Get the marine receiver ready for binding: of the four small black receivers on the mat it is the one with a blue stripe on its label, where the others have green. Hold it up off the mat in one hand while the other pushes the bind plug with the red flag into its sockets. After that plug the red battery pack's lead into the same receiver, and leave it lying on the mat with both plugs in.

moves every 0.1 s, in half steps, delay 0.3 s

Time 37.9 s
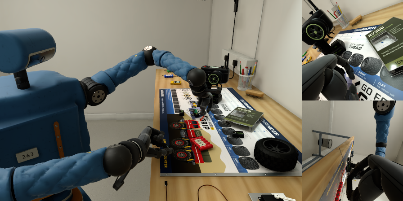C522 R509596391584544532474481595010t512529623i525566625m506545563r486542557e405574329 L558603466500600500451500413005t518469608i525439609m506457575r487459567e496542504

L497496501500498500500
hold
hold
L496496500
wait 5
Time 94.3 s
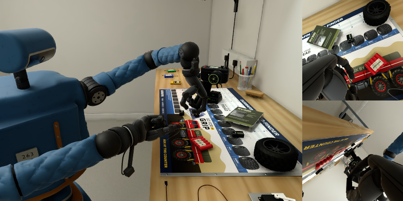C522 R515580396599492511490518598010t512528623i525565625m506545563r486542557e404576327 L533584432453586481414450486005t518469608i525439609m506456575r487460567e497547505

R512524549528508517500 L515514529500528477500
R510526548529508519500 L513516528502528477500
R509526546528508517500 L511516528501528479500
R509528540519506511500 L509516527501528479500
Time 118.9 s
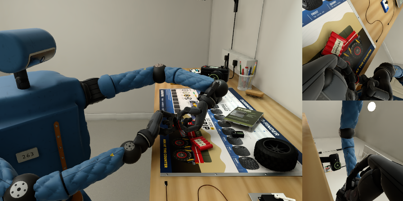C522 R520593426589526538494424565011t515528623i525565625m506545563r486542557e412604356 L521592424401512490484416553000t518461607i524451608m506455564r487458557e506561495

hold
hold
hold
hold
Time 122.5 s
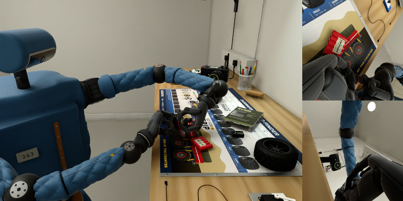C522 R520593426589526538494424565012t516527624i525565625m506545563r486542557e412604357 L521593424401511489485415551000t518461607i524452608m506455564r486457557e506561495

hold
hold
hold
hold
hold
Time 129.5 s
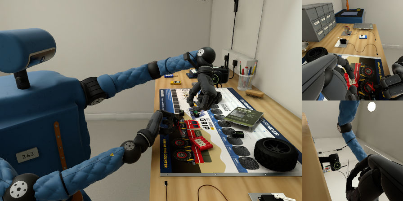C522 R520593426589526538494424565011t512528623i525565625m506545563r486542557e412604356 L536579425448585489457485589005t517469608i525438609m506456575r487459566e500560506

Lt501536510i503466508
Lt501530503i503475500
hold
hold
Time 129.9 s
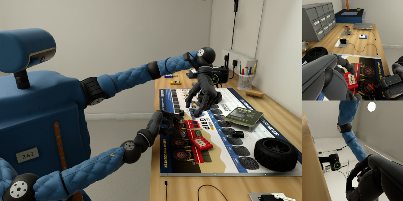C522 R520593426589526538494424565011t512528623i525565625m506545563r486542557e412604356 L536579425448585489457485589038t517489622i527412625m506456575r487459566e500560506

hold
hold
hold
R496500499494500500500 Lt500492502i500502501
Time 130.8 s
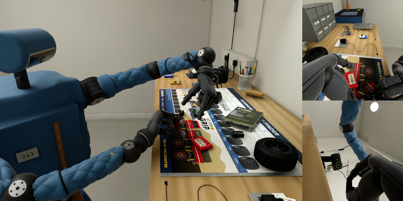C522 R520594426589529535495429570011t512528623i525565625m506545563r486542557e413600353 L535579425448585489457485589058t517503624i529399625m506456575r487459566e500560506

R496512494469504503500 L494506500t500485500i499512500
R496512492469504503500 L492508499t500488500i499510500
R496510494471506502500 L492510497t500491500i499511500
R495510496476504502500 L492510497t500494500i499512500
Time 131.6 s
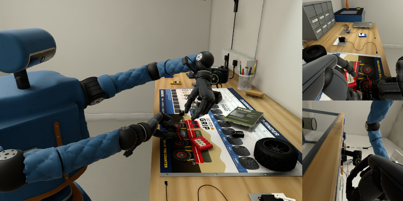C522 R519600422589543514503462593011t512528623i525565625m506545563r486542557e416577347 L534583425448585489457485589019t517477624i526427625m506456575r487459566e500561507

R496508500 L494508498t500498501i500503501m500500501r500500501
R496504500 L494506500t500498501i500502501m500500501
L492504499t500498499i500503499
R497498501 L494502500t500490498i499510497m500500497r500500497
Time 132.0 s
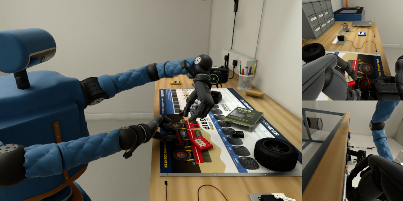C522 R519603422589545511505466594011t512528623i525565625m506545563r486542557e416575348 L533586424448585489457485589010t517472623i525436624m506456574r487459566e499563508

Lt500499500i500499500m500500499r500501500
Li500497501
Lm500500501r500500501
Lm500500501
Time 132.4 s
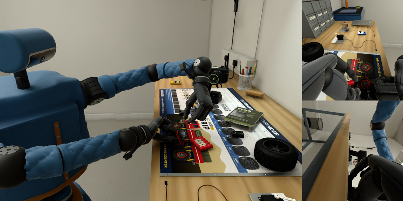C522 R519604422589545511505466594011t512528623i525565625m506545563r486542557e416576348 L532588424448585489457485589004t517469623i525440624m506456575r487459566e499563509

L496498499
L489512494
L483526489
L479532488
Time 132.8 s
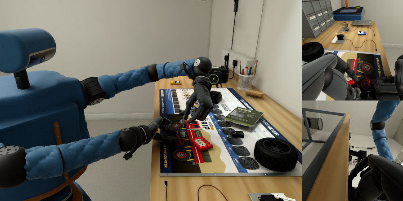C522 R519604422589545511505466594011t512528623i525565625m506545563r486542557e416576348 L532588424448585489457485589006t517469624i525438625m506456575r487460567e499563509

L476530489
L476526491
L477520494
L481512495
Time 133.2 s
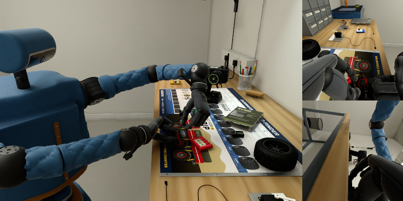C522 R519604422589545511505466594011t512528623i525565625m506545563r486542557e416576348 L529594422448585489457485589006t517470624i525438625m506456575r487460566e499565510

L482504498
L485500499
hold
L494498500
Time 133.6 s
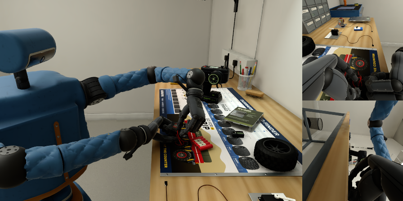C522 R519604422589545511505466594011t512528623i525565625m506545563r486542557e416576348 L525599420448585489457485589006t517470624i525438625m506456575r487460566e498567511

hold
hold
L497496501
hold
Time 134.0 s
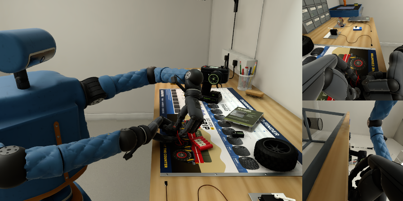C522 R519604422589545511505466594011t512528623i525565625m506545563r486542557e416576348 L524599420448585489457485589006t517470624i525438625m506456575r487460566e497568512

hold
Lt500495500i500505500
hold
Lt500495500i500505500
Lt500496500i500505500
Lt500496500i500505500
Lt500496500i500506500
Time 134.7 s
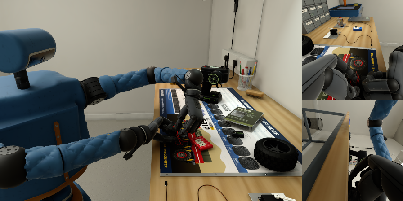C522 R519604422589545511505466594011t512528623i525565625m506545563r486542557e416576348 L524599420448585489457485589000t517466624i524442625m506456575r487460566e497568512

Lt500495500i500506499
Lt499500500i500507498
Lt500497499i500505499
Lt500492497i499508497m500500498r500500498
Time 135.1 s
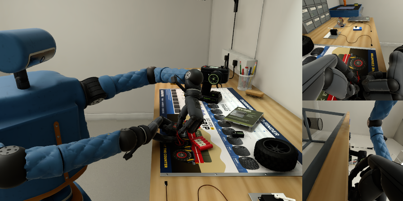C522 R519604422589545511505466594011t512528623i525565625m506545563r486542557e416576348 L524599420448585489457485589000t517462624i524447626m506456575r487460566e497568512

Lt501493498i500506498m500500497r500500497
Lt501492498i500505498m500500497
Li499505498m500500497r500500497
Lt501492498m500500497r500500497
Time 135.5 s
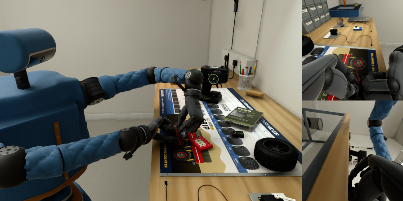C522 R519604422589545511505466594011t512528623i525565625m506545563r486542557e416576348 L524599420448585489457485589000t516461624i524452624m506456574r487460565e497568512

Lt501491498m500500497
L496498499t502489497i499508497m500500497r500500497
L497500497t502488496i499509496m500500497
Lt502488496m500500497r500499497
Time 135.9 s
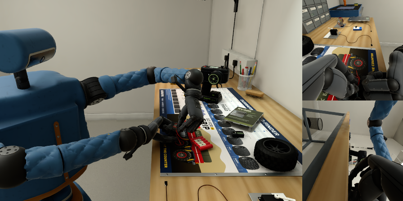C522 R519604422589545511505466594011t512528623i525565625m506545563r486542557e416576348 L524599420448585489457485589000t516461624i524452624m506456570r487460562e497568512

L496502499t503486496i499511495m500500497
L496504499t504486495i499513494
L496506499t504484495i499515493m500499498r500499499
L496508500t505484494i499516492
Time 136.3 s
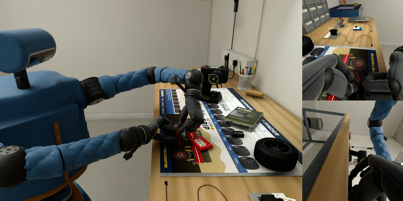C522 R519604422589545511505466594011t512528623i525565625m506545563r486542557e416576348 L524599420448585489457485589000t514459623i524452624m506456566r487459558e497567512

L496508500t506484494r500499499
Li499513493r500499499
L496506500
hold
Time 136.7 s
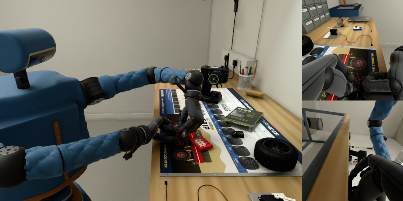C522 R519604422589545511505466594011t512528623i525565625m506545563r486542557e416576348 L524600420448585489457485589000t512457623i523457622m506455564r487458557e497567512

Lt507483494
hold
Lt503503500
Lt503504500i499507496
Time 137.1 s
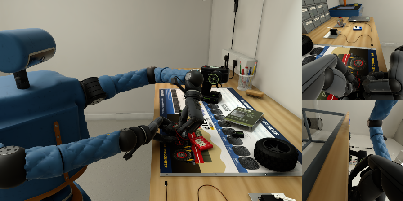C522 R519604422589545511505466594011t512528623i525565625m506545563r486542557e416576348 L524600420448585489457485589000t511457623i523457622m506455564r486457556e497567512

Lt503505500
Lt503507500
Lt502509501
Lt501511501
Lt500515502
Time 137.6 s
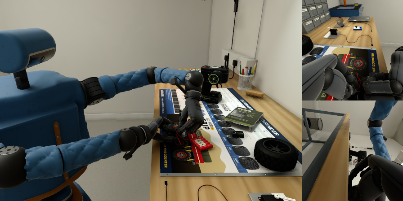C522 R519604422589545512505466594010t512528623i525565625m506545563r486542557e416576348 L524601419448585489456485589000t511461623i523460621m506455564r486457556e497567511

Lt500515502
Lt500515502
Lt499514500
Lt498511499i500502499
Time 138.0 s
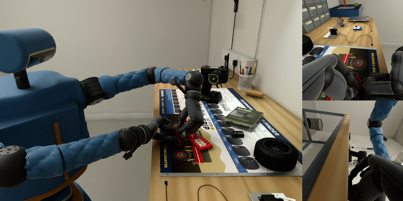C522 R519604423589545512504466594010t512528623i525565625m506545563r486542557e416576348 L524601419448585489456485589000t511470623i523462620m506455564r486457556e497568512

Lt499506499
Lt500502500
L495500502t507484500i502475505m500501511r500503510
L496494500t509481500i503465505
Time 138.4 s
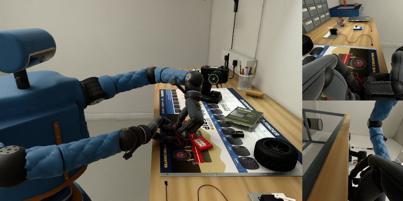C522 R519604423589545512504466594010t512528623i525565625m506545563r486542557e416576348 L524601419448585489456485589007t511482624i523462620m506455564r486457556e497568512

L496490499t508482499i503465504
L499486497500500500500t502495500i501486501r500500503
L500482500t499502500i500504500m500500501
L501480503t498504500i499509500
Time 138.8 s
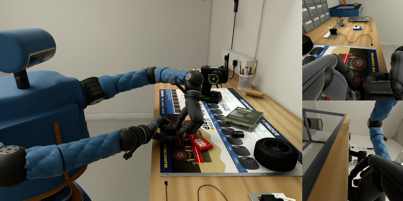C522 R519604422589545512505466594010t512528623i525565625m506545563r486542557e416576348 L524600420448585489457485589005t516472624i524444624m506457572r487460564e497567511

L507484505i499507500
L511486504t499502500
L509488503i500502500
hold
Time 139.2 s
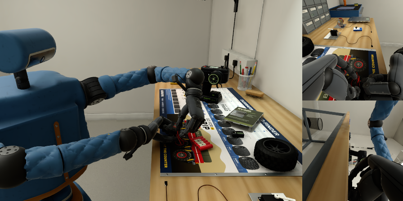C522 R519604422589545511505466594010t512528623i525565625m506545563r486542557e416576348 L525597420448585489457485589006t517468623i525435625m506456575r487460567e498566511

hold
hold
Lt500501501i500498501
Lt500510502i501487503
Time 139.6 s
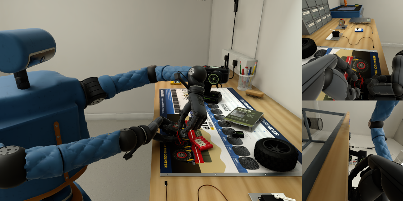C522 R519604422589545511505466594010t512528623i525565625m506545563r486542557e416576348 L527596420448585489457485589006t517470623i525438625m506456575r487460567e498566510

Lt500525502i503472502
Lt500535499i503464499
Lt500533496i503471496
hold
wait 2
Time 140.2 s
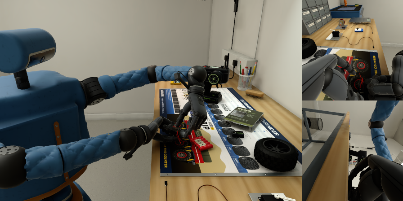C522 R519604422589545511505466594010t512528623i525565625m506545563r486542557e416576348 L527596420448585489457485589042t517492626i527410627m506456575r487460567e498566510

hold
hold
hold
hold
hold
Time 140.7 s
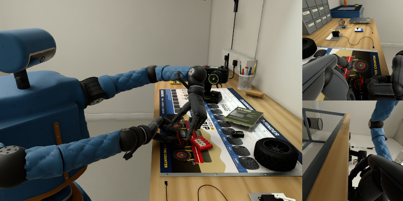C522 R519604422589545511505466594010t512528623i525565625m506545563r486542557e416576348 L527596420448585489457485589069t516513622i529399625m506456575r487460567e498566510

L496498499t500489502i500502500
Lt500484501i499507500
L496498500501502498500t500483496i499510500
L494500500501502496500t500486490
L494500500501502496500t501487485i500508493
L494502500500504496500t501489489i500509488
L492504499500504494500t500489494i499511485
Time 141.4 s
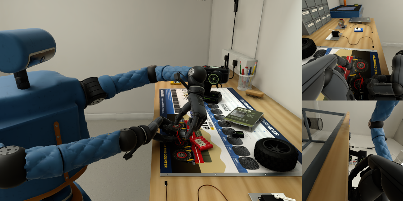C522 R519604422589545511505466594010t512528623i525565625m506545563r486542557e416576348 L526596420449585490457485589046t517495621i528408626m506456575r487460567e498566510

L490504498503504492500t500490498i500510489
L490504498503506492500t500488499i499510495
L490506498501506492500t500490500i499510499
L490506498501506492500i499512500
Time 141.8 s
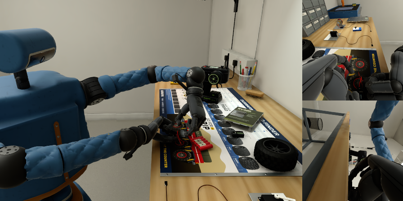C522 R519604422589545511505466594010t512528623i525565625m506545563r486542557e416576348 L526598420452587492459486590025t517481608i527422612m506456575r487460567e498566510

L490504498500504494500t500506500i500500499
L492502497501504496500t500503499i500502499m500500498r500500498
L494500500501502496500t500503500i500504500m500500501r500499500
L496500500t500498500i500504501m500500501r500500501
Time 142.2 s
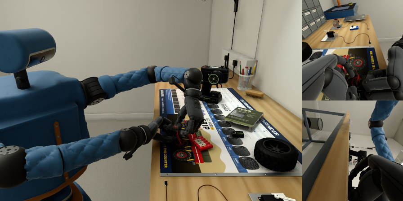C522 R519604422589545511505466594010t512528623i525565625m506545563r486542557e416576348 L524600420457590495462487592008t517470608i526435609m506456575r487460567e498566511

Lt500496500i500504500m500500501r500500501
Lt500496500
Lt500497500
Lt500500499i500502499m500500499
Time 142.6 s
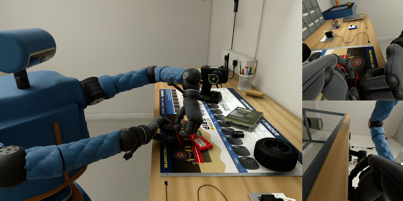C522 R519604422589545511505466594010t512528623i525565625m506545563r486542557e416576348 L524601419458591496463487592010t517473608i525437609m506456575r487460567e498566511

L494500500t500499500i500500501
L491502501t500500499i500502499r500500499
L491504501t500500501i500499500r500500499
L494504500t500499500m500500501r500500501
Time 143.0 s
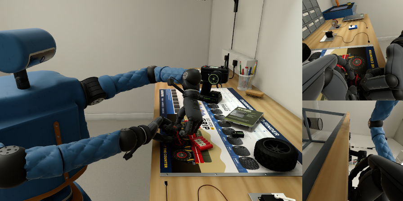C522 R519604422589545511505466594010t512528623i525565625m506545563r486542557e416576348 L524601419458591496463487592006t517470607i525439608m506456575r487460567e498566511

L494502500i500499501r500500501
L496500500
hold
hold
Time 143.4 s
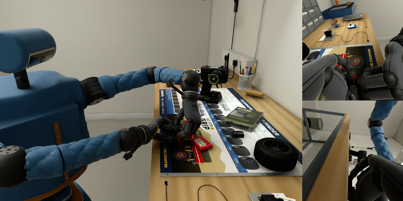C522 R519604422589545511505466594010t512528623i525565625m506545563r486542557e416576348 L523602419458591496463487592005t518469607i525439608m506456575r487460567e498567511

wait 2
L496498500
hold
L497498501
L498498499
hold
Lt500498500i500503500
Lt500495500i500505500
Li500505500
Li500505500
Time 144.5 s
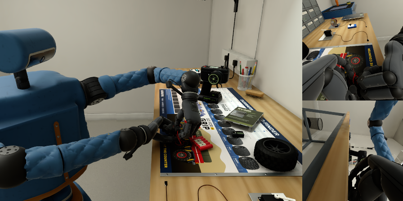C522 R519604422589545511505466594010t512528623i525565625m506545563r486542557e416576348 L522603419458591496463487592005t518469607i525439609m506456575r487460567e498567511

Lt500497500i500505500
Li500505500
Lt500501500i500501499
Lt500497498i500504497m500500499r500500499
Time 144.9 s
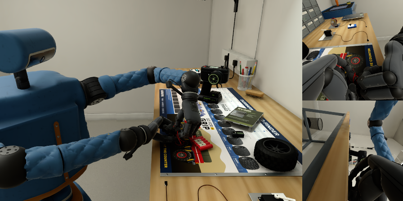C522 R519604422589545511505466594010t512528623i525565625m506545563r486542557e416576348 L522603419458591496463487592000t518464607i525445609m506456575r487460567e498567511

Lt501494497i500507496m500500497r500500497
Lt501492497i499508496
Lm500500497r500500497
Lm500500497r500500497
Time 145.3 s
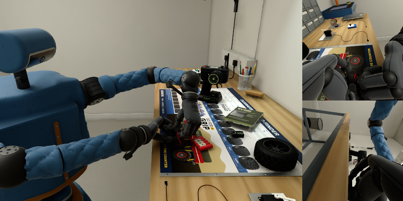C522 R519604422589545511505466594010t512528623i525565625m506545563r486542557e416576348 L522603419458591496463487592000t517465608i525446609m506456575r487460567e498567511

Lt501492496m500500497r500500497
Lm500500497r500500497
hold
Lt501490495i499509494m500500497r500500497
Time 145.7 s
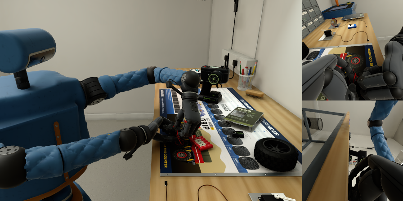C522 R519604422589545512505466594010t512528623i525565625m506545563r486542557e416576348 L522603419458591496463487592000t517465608i524447610m506456571r487460563e498567511

L497498501t502487493i499512492m500500497
L497498503m500500497r500499498
L497500503m500500497
R496498499498500499500 L497504503m500499498r500499499
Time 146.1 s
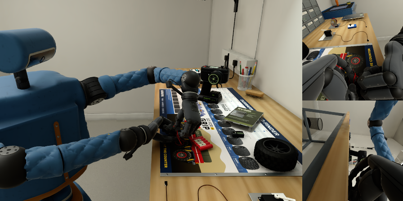C522 R519604422589545512505466594010t512528623i525565625m506545563r486542557e416576348 L522603419458591496463487592000t517464608i524447610m506456568r487460560e498567511

L497506501
L497508501
L497508501i499513492r500499499
L497510503
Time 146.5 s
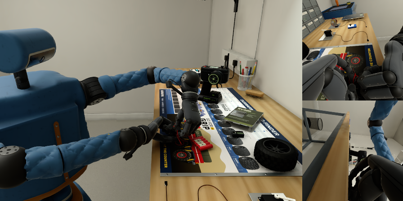C522 R519604422589544511505467594010t512528623i525565625m506545563r486542557e416576348 L523603420458591496463488592000t516464608i524447609m506456564r487459558e497567512

hold
hold
hold
hold
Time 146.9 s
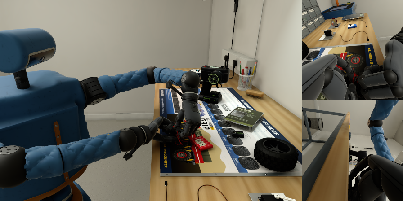C522 R519604422589544511505467594010t512528623i525565625m506545563r486542557e416576348 L523604420458591495463488592000t517464608i524447610m506455564r486458557e497568512

hold
L497504501t503485492i499514490
L497506501t503484492i499515490
L497506501t503484491
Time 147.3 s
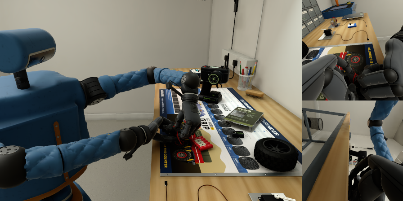C522 R519604422589544511505467594010t512528623i525565625m506545563r486542557e416576348 L523604420458591496463488592000t517464608i524447610m506455564r486458556e497568512

L497508501
hold
hold
hold
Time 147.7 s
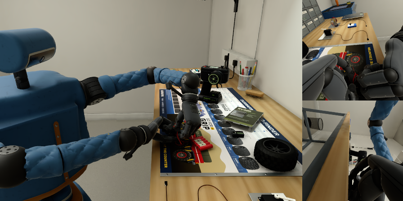C522 R519604422589544511505467594010t512528623i525565625m506545563r486542557e416576348 L523604420458591495463488592000t517465608i524447609m506455564r486458556e497568512

hold
hold
hold
hold
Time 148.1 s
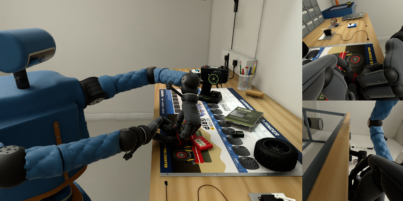C522 R519604422589544511505467594010t512528623i525565625m506545563r486542557e416576348 L523604420458591495463488592000t517465608i524447609m506455564r486458556e497568512

hold
hold
hold
hold
